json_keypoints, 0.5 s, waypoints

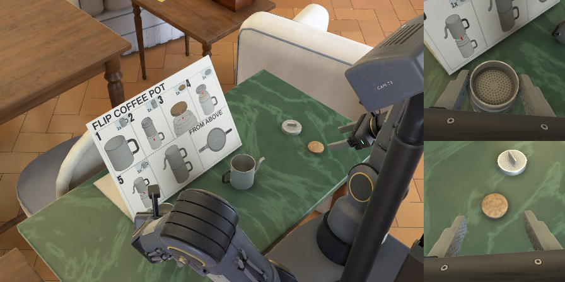R 278 -385 77, 70 18 -69, 26 -97 0, 73. L 397 177 118, 55 -55 -63, -70 -71 1, 63. Camera -210 614 1121, 50 -49 -71, -70 -72 1
{"right": {"points": [193.6, -406.6, 159.9, 265.7, -339.5, 77.0, 289.4, -429.5, 77.1]}, "left": {"points": [332.0, 242.5, 193.7, 368.4, 147.2, 118.2, 426.6, 205.9, 117.3]}}

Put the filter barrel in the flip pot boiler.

{"right": {"points": [193.5, -406.7, 160.0, 265.6, -339.7, 77.0, 289.3, -429.6, 77.1]}, "left": {"points": [331.3, 242.6, 172.0, 371.2, 150.8, 96.5, 422.3, 202.5, 95.7]}}
